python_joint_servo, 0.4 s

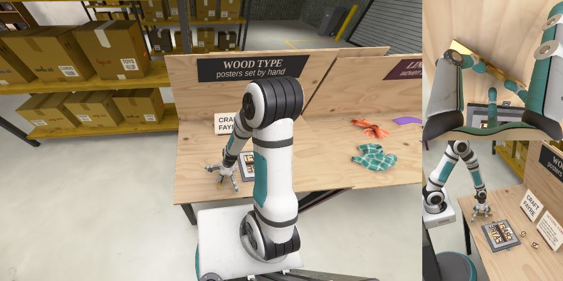R joints -6 28 138 16 13 35, 406 54 21, 3 6 -100, 72 -69 -2, 45, tips 0 -31 133, 112 -37 130, 18 25 133, -18 25 132, -113 -37 129. Torso joints 743. Base. Camera 19 179 835, 64 -7 -77, -11 -99 0
arm.servo_j([-0.111, 0.485, 2.403, 0.274, 0.219, 0.605])
arm.gripper.move(0.045)
arm.move_thumb(0.000, -0.031, 0.133)
arm.move_index(0.112, -0.037, 0.130)
arm.move_middle(0.018, 0.025, 0.133)
arm.move_ring(-0.018, 0.025, 0.132)
arm.move_little(-0.113, -0.037, 0.129)
torso.move(0.743)
base.move(0.000, 0.000, 0.000)

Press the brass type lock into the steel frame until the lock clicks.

arm.servo_j([-0.111, 0.516, 2.394, 0.298, 0.198, 0.581])
arm.gripper.move(0.046)
arm.move_thumb(0.000, -0.031, 0.132)
arm.move_index(0.113, -0.037, 0.129)
arm.move_middle(0.018, 0.025, 0.132)
arm.move_little(-0.114, -0.037, 0.128)
